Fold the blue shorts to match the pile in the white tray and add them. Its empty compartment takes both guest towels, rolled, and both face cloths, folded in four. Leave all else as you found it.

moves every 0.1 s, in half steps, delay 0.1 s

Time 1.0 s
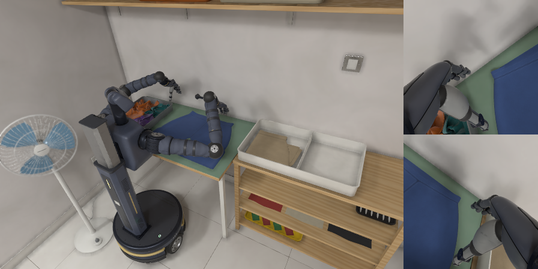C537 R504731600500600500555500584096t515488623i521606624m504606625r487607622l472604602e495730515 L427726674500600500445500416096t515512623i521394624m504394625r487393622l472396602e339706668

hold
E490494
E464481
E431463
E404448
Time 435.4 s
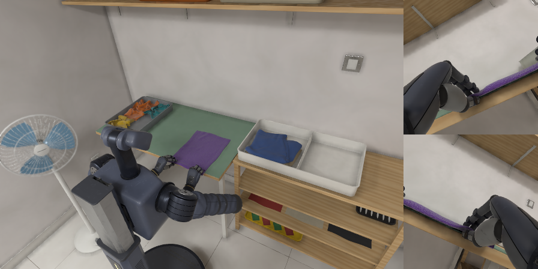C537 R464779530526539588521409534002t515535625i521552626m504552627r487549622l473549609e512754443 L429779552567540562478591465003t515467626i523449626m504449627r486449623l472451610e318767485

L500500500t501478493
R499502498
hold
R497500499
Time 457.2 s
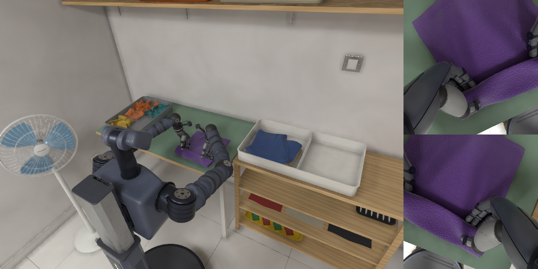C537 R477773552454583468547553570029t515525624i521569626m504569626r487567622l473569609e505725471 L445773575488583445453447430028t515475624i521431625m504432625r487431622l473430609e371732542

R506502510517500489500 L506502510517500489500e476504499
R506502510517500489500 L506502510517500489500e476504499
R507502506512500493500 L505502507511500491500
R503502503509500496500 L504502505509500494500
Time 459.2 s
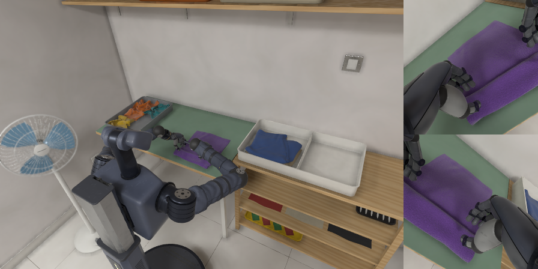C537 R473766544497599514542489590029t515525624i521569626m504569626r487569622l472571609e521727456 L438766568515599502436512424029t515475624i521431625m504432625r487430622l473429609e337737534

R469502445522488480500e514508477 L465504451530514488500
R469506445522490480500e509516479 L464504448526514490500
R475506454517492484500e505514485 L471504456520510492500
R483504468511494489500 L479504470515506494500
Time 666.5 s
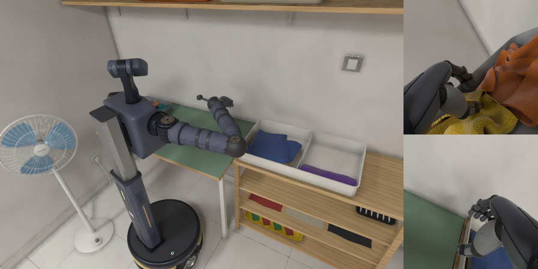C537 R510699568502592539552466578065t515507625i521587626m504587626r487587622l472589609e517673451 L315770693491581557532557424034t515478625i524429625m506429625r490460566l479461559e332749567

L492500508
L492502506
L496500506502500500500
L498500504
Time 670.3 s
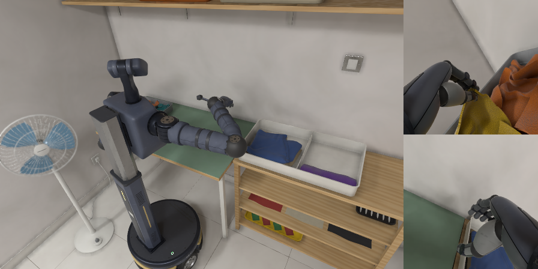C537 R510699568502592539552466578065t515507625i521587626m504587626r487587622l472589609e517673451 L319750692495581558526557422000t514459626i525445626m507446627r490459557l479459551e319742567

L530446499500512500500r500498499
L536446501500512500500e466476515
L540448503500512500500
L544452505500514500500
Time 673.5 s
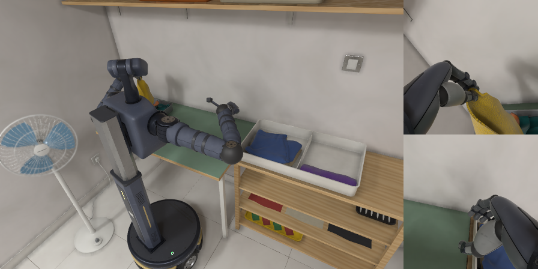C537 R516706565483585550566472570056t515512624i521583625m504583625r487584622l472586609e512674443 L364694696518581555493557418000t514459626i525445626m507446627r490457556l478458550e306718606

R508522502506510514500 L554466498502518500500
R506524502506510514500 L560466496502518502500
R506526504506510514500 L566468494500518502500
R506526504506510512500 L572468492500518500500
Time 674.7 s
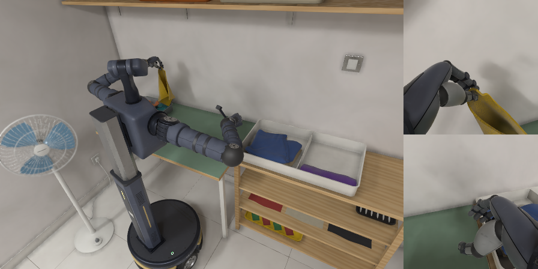C537 R521722569472568567586487549057t515511624i521583625m504583625r487584622l472586609e513679445 L412676689536582545459557429000t514459626i525445626m507446627r490457556l478458550e308666629

R504518508508510512500 L569496470502520500500
R504518510508510510500 L567498468500522500500
R504516510506508508500 L565500468500522500500
R504514510506508506500 L563500466502522500500
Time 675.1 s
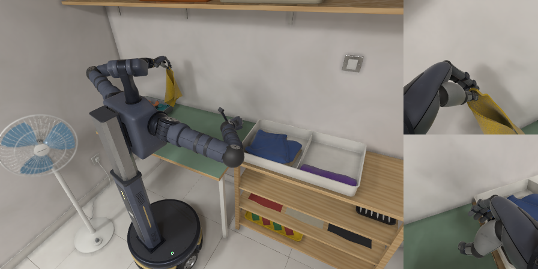C537 R522725570472563573590491543057t515511624i521583625m504583625r487584622l472586609e514681447 L425675683541582541450557435000t515459626i525445626m507446627r490457556l478458550e314652631

R502514510508508504500 L561500464502522500500
R500514512508508504500 L563498464502522500500
R498514514508508506500 L563498466502522502500
R498514514508506506500 L563500466502522502500
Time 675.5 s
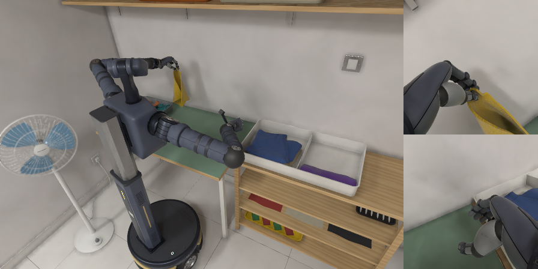C537 R522728573474558577593493537057t515511624i521583625m504583625r487584622l472586609e515685449 L439675675546581535440558444000t515459626i525445626m507446627r490457556l478458550e322642633

R496514514508506506500e504516516 L565500464502522500500
R494512516508508506500 L565500462502522500500
R495510518508508504500 L563500462502522500500
R493512518508508506500 L563498462502522500500
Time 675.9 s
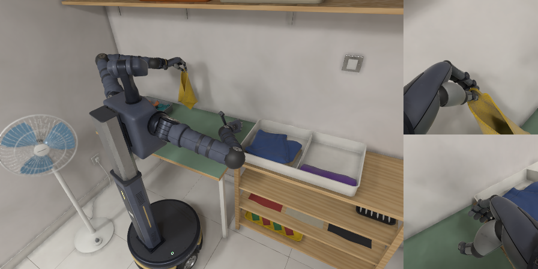C537 R522731577476551583595495531057t515511624i521583625m504583625r487584622l472586609e516691453 L455675666551582527430558457000t515459626i525445626m507446627r490457556l478458550e336635636

R493510518508508506500 L565498462500522500500
R493510520508508506500 L565500460500522500500
R491510520508506506500 L565500460502522500500
R491508520508506506500 L565498458502522500500
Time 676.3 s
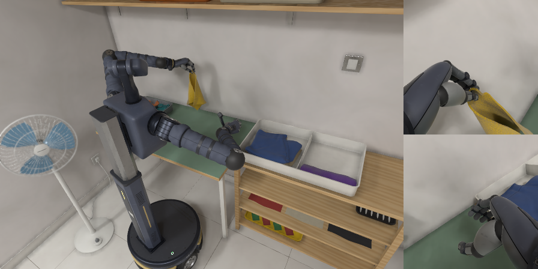C537 R520733581478545587597497526057t515511624i521583625m504583625r487584622l472586609e516695456 L467675658554582520424557468000t515459626i525445626m507446627r490457556l478458550e345632638

R491506522508508504500e495536520 L565498458502522500500
R491506522506508504500e493540520 L563500458502520500500
R490506516506506504500e492532514 L551500466502516500500
R492504512504504504500e492526510 L533500477502510500500
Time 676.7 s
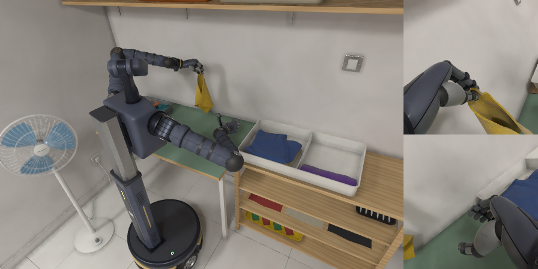C537 R519734586482540590598499520057t515511624i521583625m504583625r487584622l472586609e515703460 L482675648556582512420557482000t515459626i525445626m507446627r490457556l478458550e358630639

R496500506502502502500 L516498488500506500500
hold
hold
hold
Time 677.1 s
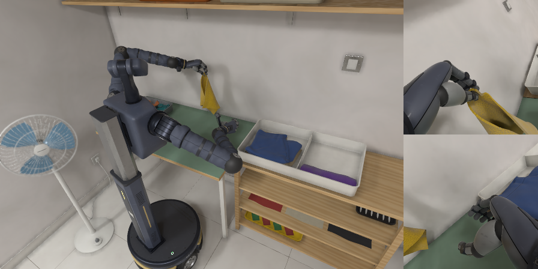C537 R518735587483537591598500519057t515511624i521583625m504583625r487584622l472586609e514706462 L486675645556582510419557486000t515459626i525445626m507446627r490457556l478458550e363629639

hold
hold
hold
B500500502
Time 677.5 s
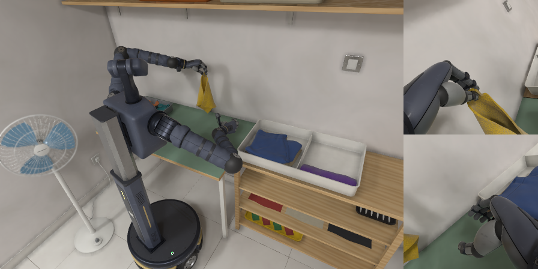C537 R518735587483537591598500519057t515511624i521583625m504583625r487584622l472586609e514706462 L486675645556582510419557486000t515459626i525445626m507446627r490457556l478458550e362629639

R500500500 B499500511
B497500528
R498500502 L496500502 B494500546
R494498504 L492498504 B493500558
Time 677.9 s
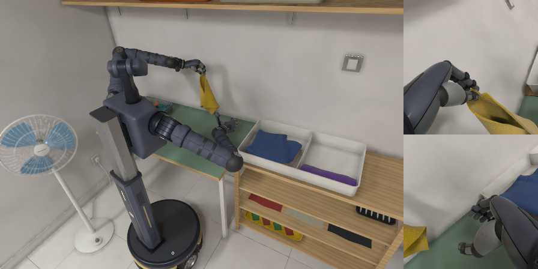C537 R515735591479537590597500522057t515511624i521583625m504583625r487584622l472586609e516706466 L482675648556582512419557483000t515459626i525445626m507446627r490457556l478458550e358629637

B493500563
B493500561
B493500554
B495500540
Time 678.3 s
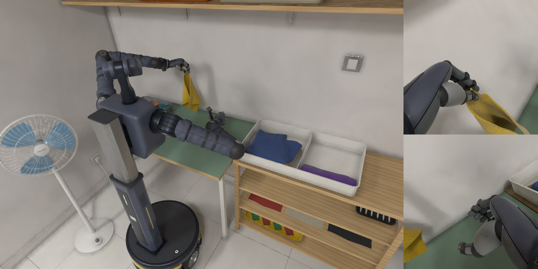C537 R497735611463538585592500539057t515511624i521583625m504583625r487584622l472586609e521706487 L453675660553582521424557469000t515459626i525445626m507446627r490457556l478458550e334629627

B497500522
R502500499 L504500499 B496500506
R505502497 B487500499
B474500498
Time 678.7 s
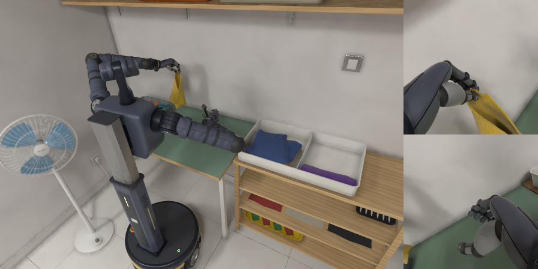C537 R488735617457538582588500547057t515511624i521583625m504583625r487584622l472586609e521706494 L441675663551582525427557463000t515459626i525445626m507446627r490457556l478458550e324629619

B460500500
B450500501
B443500500
L499498498 B439500500
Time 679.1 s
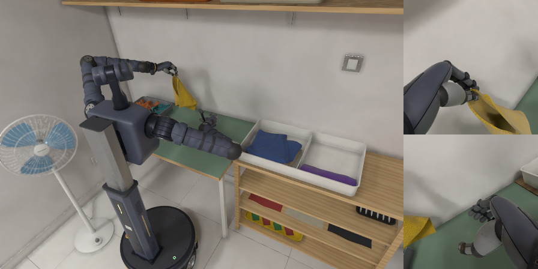C537 R482735603457538582589500547057t515511624i521583625m504583625r487584622l472586609e514706481 L435675649551582525426557463000t515459626i525445626m507446627r490457556l478458550e318629607

B439500500
B443500500
R500498500 B450500500
B461500500
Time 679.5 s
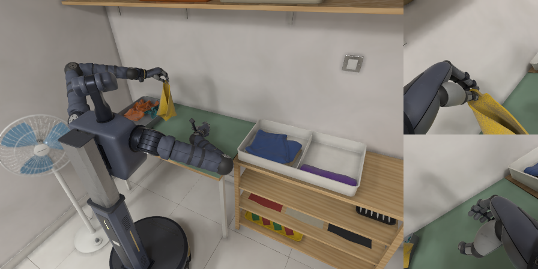C537 R470735579457537582589500546057t515511624i521583625m504583625r487584622l472586609e502706458 L423675625551582525426557463000t515459626i525445626m507446627r490457556l478458550e306629584

B474500500
B487500500
B496500495
B499500483
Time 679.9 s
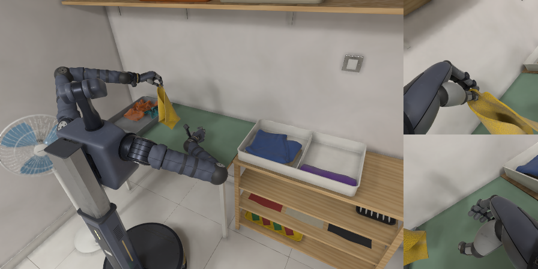C537 R463734568457537582589500546057t515511624i521583625m504583625r487584622l472586609e497706447 L417674614551582526427557463000t515459626i525445626m507446627r490457556l478458550e300629573

B498500469
R501500494 L503498495 B496500456
B494500446
L503498494 B492500437
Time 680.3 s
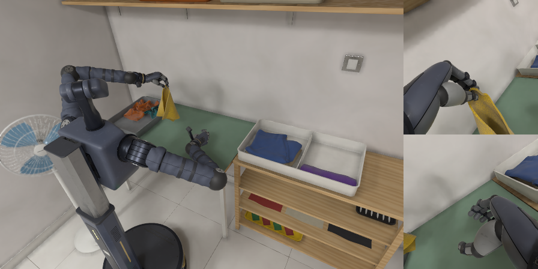C537 R473735557466538586593500537057t515511624i521583625m504583625r487584622l472586609e493706429 L432675608553582520423557471000t515459626i525445626m507446627r490457556l478458550e314629578

B492500431
R500498498 B492500426
B492501425
B491501425
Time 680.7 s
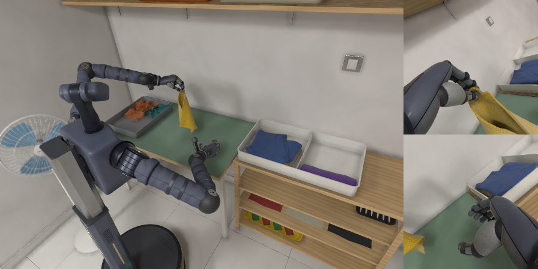C537 R488735528484538591599500517057t515511624i521583625m504583625r487584622l472586609e480706399 L458675587556582508419557488000t515459626i525445626m507446627r490457556l478458550e338629583

R500500500 L500498498 B492500429
B493500435
B493500443
B494500453
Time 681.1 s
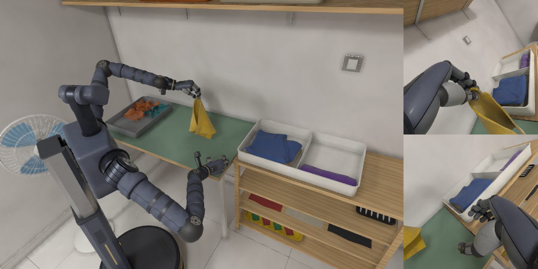C537 R497735501501537593600500498057t515511624i521583625m504583625r487584622l472586609e467706379 L478675564557582498418557503000t515459626i525445626m507446627r490457556l478458550e355629584

L497500503 B496500465
R499500503 B498500478
R499500504 B499500491
R500500506 L498500505
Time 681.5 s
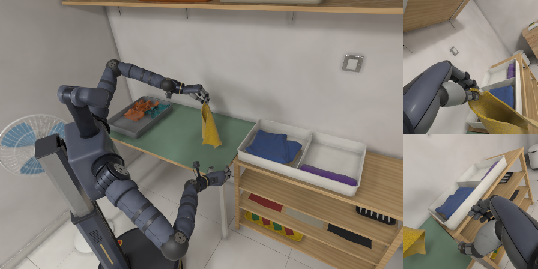C537 R499735484512537592599500487057t515511624i521583625m504583625r487584622l472586609e455706366 L488675549556582492419557512000t516459626i525445626m507446627r490457556l478458550e368629582

hold
R498500501
hold
hold
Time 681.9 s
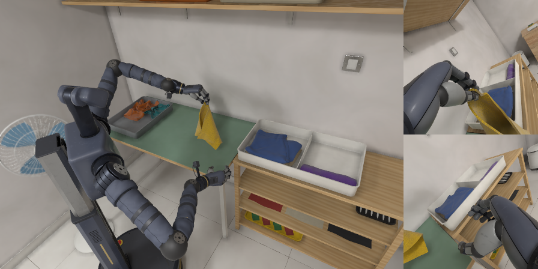C537 R499735485512538592599500487057t515511624i521583625m504583625r487584622l472586609e456706367 L487675550556582491419557512000t516459626i525445626m507446627r490457556l478458550e367629582

hold
hold
hold
hold
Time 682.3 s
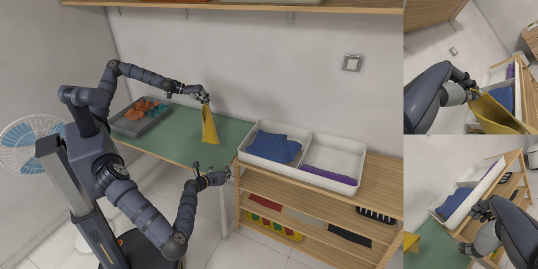C537 R499735485512538592599500487057t515511624i521583625m504583625r487584622l472586609e456706367 L487675550556582491419557512000t516459626i525445626m507446627r490457556l478458550e367629583

hold
E493498
E470490
E439478
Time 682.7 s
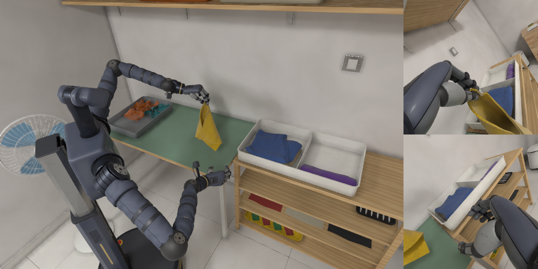C537 R499735485512537592599500487057t515511624i521583625m504583625r487584622l472586609e456706367 L487675550556582491419557512000t516459626i525445626m507446627r490457556l478458550e367629583

E409468
E394463
E399464
E424473
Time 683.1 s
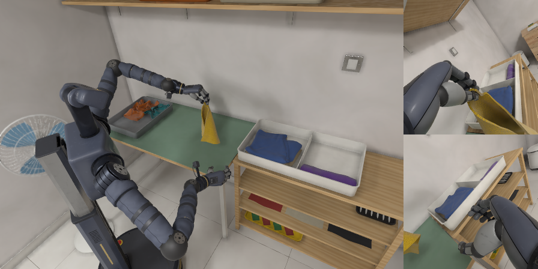C537 R499735485512538592599500487057t515511624i521583625m504583625r487584622l472586609e456706367 L487675550556582491419557512000t516459626i525445626m507446627r490457556l478458550e367629583

hold
hold
hold
hold
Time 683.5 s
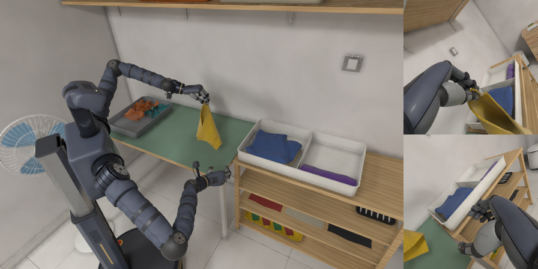C537 R499735485512538592599500487057t515511624i521583625m504583625r487584622l472586609e456706367 L487675550556582491419557512000t516459626i525445626m507446627r490457556l478458550e367629583

hold
hold
hold
hold
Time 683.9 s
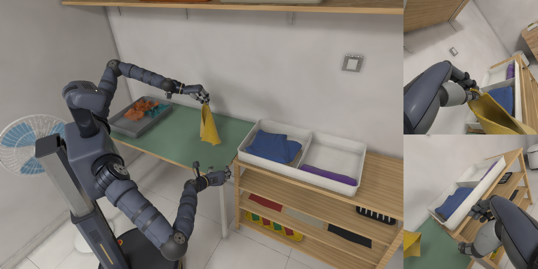C537 R499735485512537592599500487057t515511624i521583625m504583625r487584622l472586609e456706367 L487675550556582491419557512000t516459626i525445626m507446627r490457556l478458550e367629583

hold
hold
hold
hold
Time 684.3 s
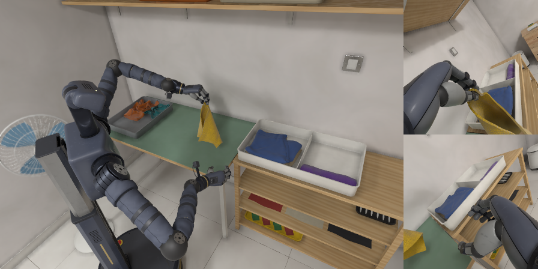C537 R499735485512537592599500487057t515511624i521583625m504583625r487584622l472586609e456706367 L487675550556582491419557512000t516459626i525445626m507446627r490457556l478458550e367629583

hold
hold
hold
hold
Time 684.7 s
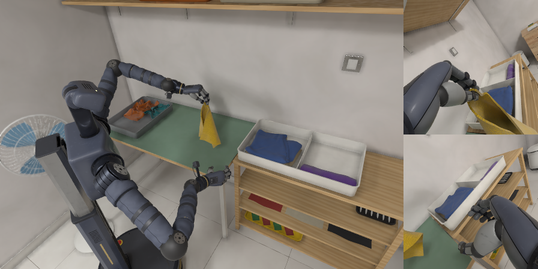C537 R499735485512537592599500487057t515511624i521583625m504583625r487584622l472586609e456706367 L487675550556582491419557512000t516459626i525445626m507446627r490457556l478458550e367629583

hold
hold
hold
hold
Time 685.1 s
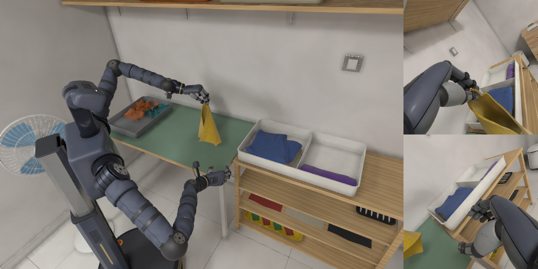C537 R499735485512537592599500487057t515511624i521583625m504583625r487584622l472586609e456706367 L487675550556582491419557512000t516459626i525445626m507446627r490457556l478458550e367629583

hold
hold
hold
hold
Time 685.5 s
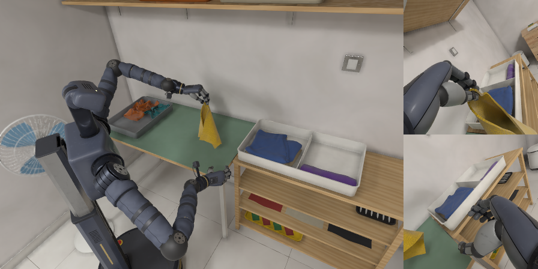C537 R499735485512537592599500487057t515511624i521583625m504583625r487584622l472586609e456706367 L487675550556582491419557512000t516459626i525445626m507446627r490457556l478458550e367629583

hold
hold
hold
hold
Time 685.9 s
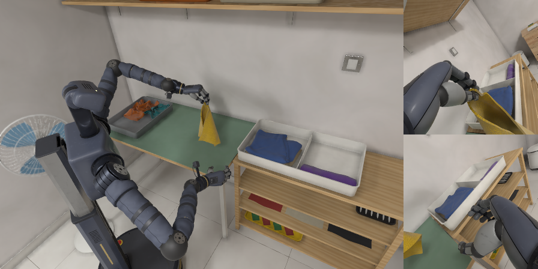C537 R499735485512537592599500487057t515511624i521583625m504583625r487584622l472586609e456706367 L487675550556582491419557512000t516459626i525445626m507446627r490457556l478458550e367629583

hold
hold
hold
hold
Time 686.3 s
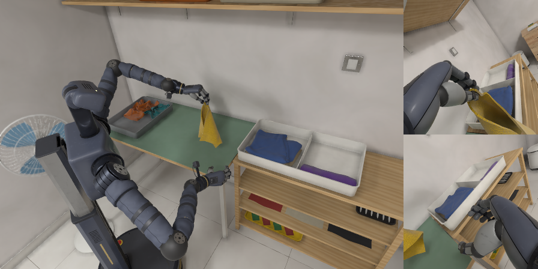C537 R499735485512537592599500487057t515511624i521583625m504583625r487584622l472586609e456706367 L487675550556582491419557512000t516459626i525445626m507446627r490457556l478458550e367629583

hold
hold
hold
hold
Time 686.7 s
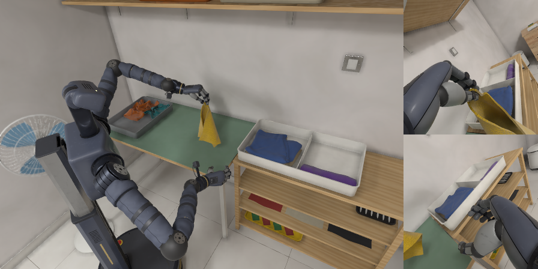C537 R499735485512538592599500487057t515511624i521583625m504583625r487584622l472586609e456706367 L487675550556582491419557512000t516459626i525445626m507446627r490457556l478458550e367629583

hold
hold
hold
hold
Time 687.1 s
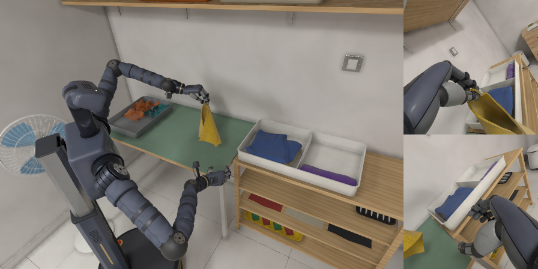C537 R499735485512537592599500487057t515511624i521583625m504583625r487584622l472586609e456706367 L487675550556582491419557512000t516459626i525445626m507446627r490457556l478458550e367629583

hold
hold
hold
hold
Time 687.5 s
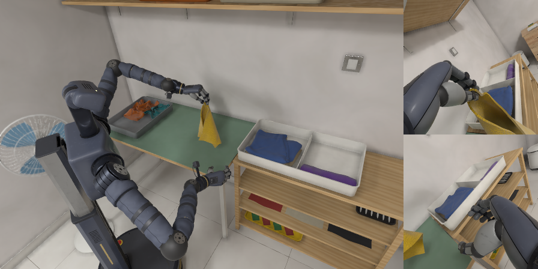C537 R499735485512537592599500487057t515511624i521583625m504583625r487584622l472586609e456706367 L487675550556582491419557512000t516459626i525445626m507446627r490457556l478458550e367629583

hold
hold
hold
hold
